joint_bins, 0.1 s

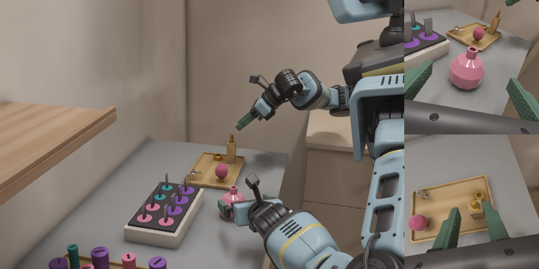R joints 63 44 -46 128 -150 86 50, 521 -198 150, 69 10 -72, 15 -99 0, 34. L joints 10 66 -26 132 -104 8 -30, 382 178 88, 58 -77 -27, -80 -60 0, 110. Torso joints 447. Base. Camera 83 1128 660, 37 -85 -37, -92 -40 0

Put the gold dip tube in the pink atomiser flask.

128 128 128 127 128 127 127 79 129 125 127 127 126 130 128 255 128 128 128 128
